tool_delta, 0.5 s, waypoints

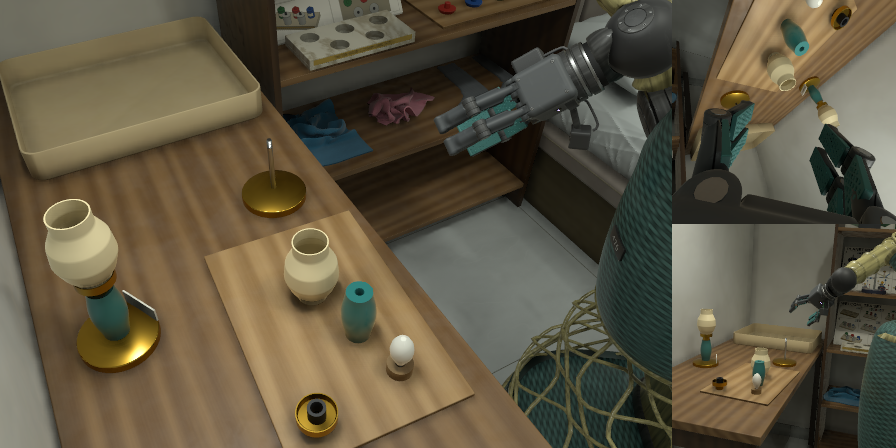R 164 477 646, -79 61 6, -48 -55 -68, 78. Base. Camera 1597, 0 70 71, 100 0 0

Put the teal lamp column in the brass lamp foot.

R537510544514505574500
